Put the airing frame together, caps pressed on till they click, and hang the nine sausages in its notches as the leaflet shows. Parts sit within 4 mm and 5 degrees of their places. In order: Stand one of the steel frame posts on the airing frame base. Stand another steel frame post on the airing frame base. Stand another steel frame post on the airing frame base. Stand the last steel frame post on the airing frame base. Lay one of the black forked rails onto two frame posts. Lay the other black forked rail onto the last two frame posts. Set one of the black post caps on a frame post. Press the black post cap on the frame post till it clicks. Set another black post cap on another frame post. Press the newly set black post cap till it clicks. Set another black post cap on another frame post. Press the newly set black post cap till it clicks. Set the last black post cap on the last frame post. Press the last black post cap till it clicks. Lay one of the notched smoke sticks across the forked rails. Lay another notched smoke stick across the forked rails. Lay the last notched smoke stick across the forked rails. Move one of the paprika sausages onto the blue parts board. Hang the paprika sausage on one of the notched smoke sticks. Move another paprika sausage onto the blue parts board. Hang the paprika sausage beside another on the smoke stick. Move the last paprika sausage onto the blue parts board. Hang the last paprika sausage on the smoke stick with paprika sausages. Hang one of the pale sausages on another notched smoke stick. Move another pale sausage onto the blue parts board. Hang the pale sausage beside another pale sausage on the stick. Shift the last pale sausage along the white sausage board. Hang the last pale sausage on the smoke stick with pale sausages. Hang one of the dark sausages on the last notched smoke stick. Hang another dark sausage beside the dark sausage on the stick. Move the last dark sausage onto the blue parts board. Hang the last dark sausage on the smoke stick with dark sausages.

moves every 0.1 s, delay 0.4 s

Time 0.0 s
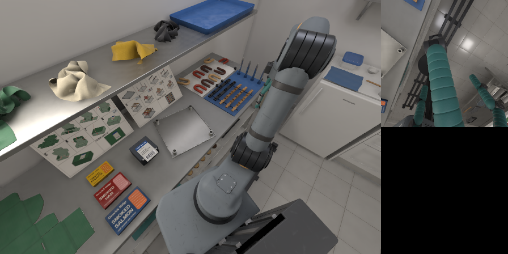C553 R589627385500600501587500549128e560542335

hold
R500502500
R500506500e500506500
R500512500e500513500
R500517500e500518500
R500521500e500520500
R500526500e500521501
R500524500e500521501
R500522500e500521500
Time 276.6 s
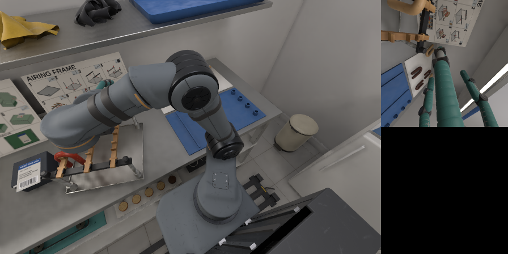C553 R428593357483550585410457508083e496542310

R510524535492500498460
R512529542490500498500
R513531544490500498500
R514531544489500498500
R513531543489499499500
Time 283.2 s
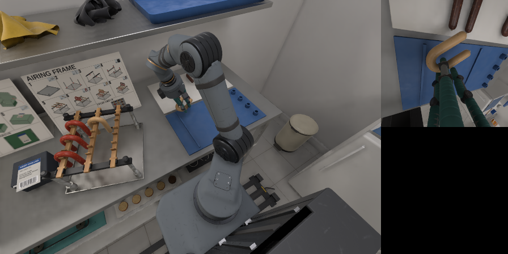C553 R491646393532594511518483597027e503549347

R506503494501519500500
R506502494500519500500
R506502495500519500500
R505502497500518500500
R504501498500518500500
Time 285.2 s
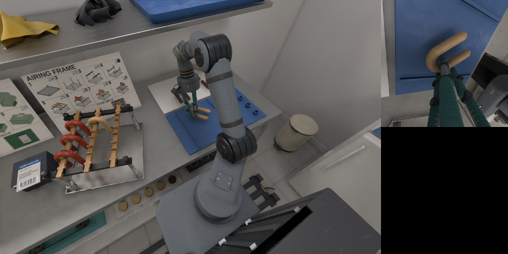C553 R501649386515594469598483496027e513555360

hold
hold
R500503500
R500507500
R500511500
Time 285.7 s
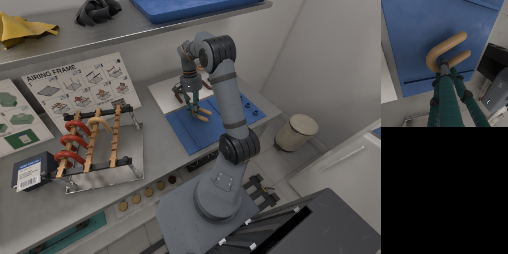C553 R501649386510594468597483483027e516556360

R500513500
R500512500
R500509500
hold
hold
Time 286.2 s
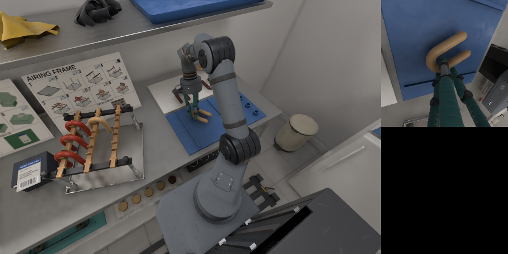C553 R501653386511594468597483483027e515557362

hold
R501500500500500500511
hold
R500500500
hold
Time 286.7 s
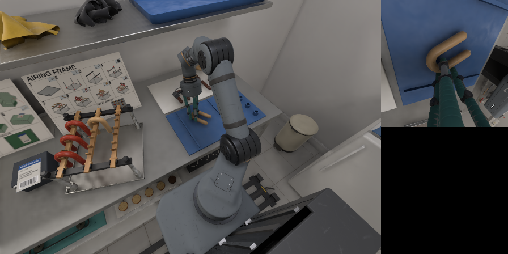C553 R501656386510594468597483483027e515558362

hold
hold
R500496500
R499490500
R495485499502501501500
R488482496504504503500
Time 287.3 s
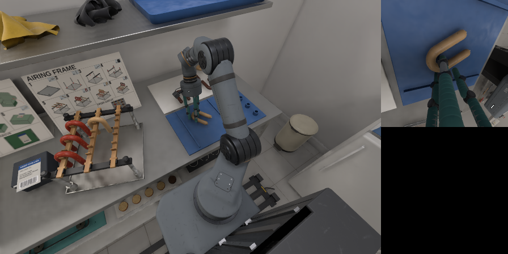C553 R501656386510594468597483483038e515558362

R479486493507506506500
R471493491510508508500
R466498490511510510500
R465500489512511511500
R465500490513510511500
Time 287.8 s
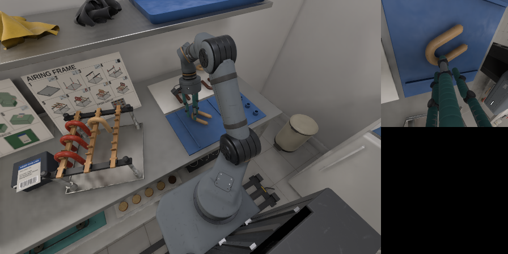C553 R498649385506596472597488478038e517553356

R465500490513510510500
R465500490512510510500
R466499491512510511500
R472499492510508509500e504498479
R480499494507506507500e502501486
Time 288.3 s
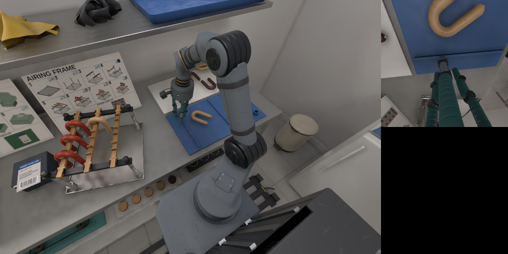C553 R479648379485599496591512461038e519545340

R487499496504503505500e500499492
R494500499502501502500
hold
hold
hold
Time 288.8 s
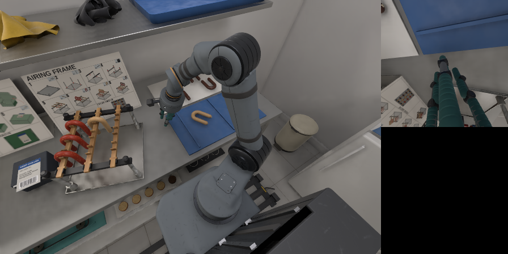C553 R464648375471594517581533452038e520543331

hold
hold
R501501500
hold
hold
hold
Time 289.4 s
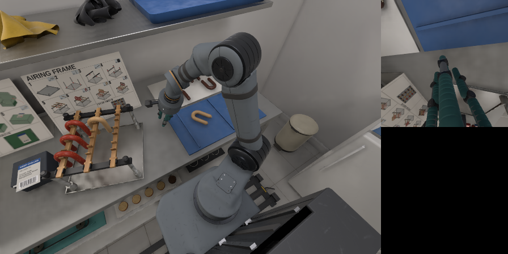C553 R463648375470594518581535452038e520543330

B500496500
B500485500
R501500501 B500470500
B499457500
B499447500
B500444500
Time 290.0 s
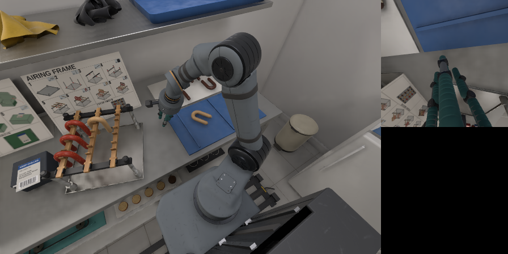C553 R463648375471594518581534452038e522543331

B500446500
B500453500
B499464500
B499479500
hold
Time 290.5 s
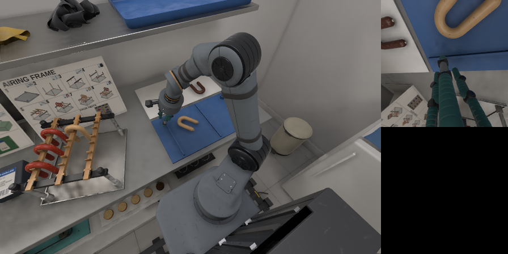C553 R463648375470594518581535452038e522543332

hold
hold
hold
hold
hold
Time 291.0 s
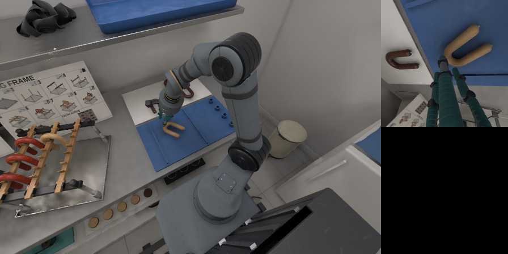C553 R463648375470594518580535452038e520543330

hold
R500500500500500500540
R500500500500500500540
R500500500500500500540
R500500500500500500539
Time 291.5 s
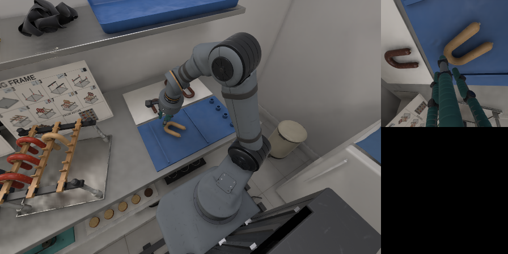C553 R463648375470594518581535452038e520543330

hold
hold
hold
hold
R499503500499499498500
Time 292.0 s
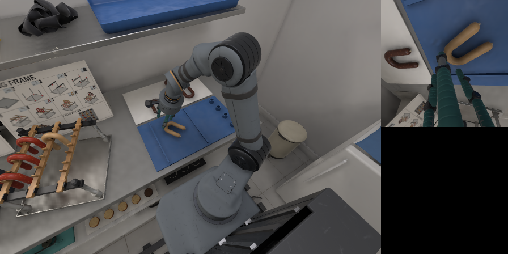C553 R463648375470594518581535452067e520543330

R499506500497499495500
R498510501495499491500
R497513501493498488500
R497515501493497486500
R498515501493498486500
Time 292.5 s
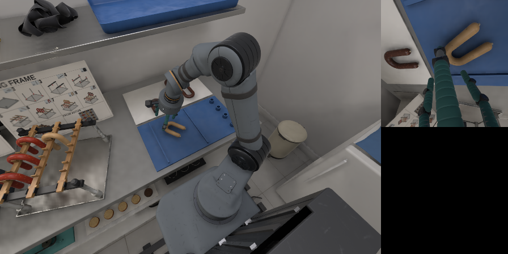C553 R463648375471594517581533452085e519543331

R498511500495499490500
R499507500497499494500
R500503500499499497500
R500501500
hold
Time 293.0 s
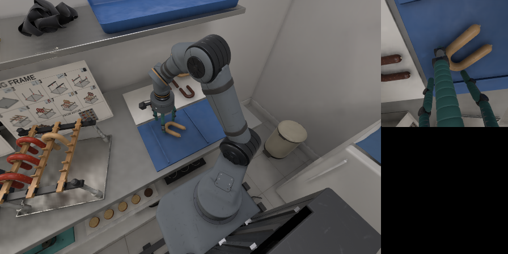C553 R462655375493600504588508453085e505548341

hold
hold
hold
R499500499
hold
